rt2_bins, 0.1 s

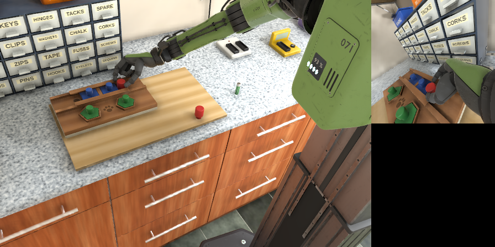R 357 -585 974, 67 47 -57, 58 -82 1, 20, tips 16 23 124, 15 74 125, 6 43 72, -10 40 64. Base. Camera 528 335 1722, -30 -63 -71, -93 35 8

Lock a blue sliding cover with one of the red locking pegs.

0 127 127 133 128 128 133 161 128 127 128 128 128 128 128 128 128 128 128 128 128 128 128
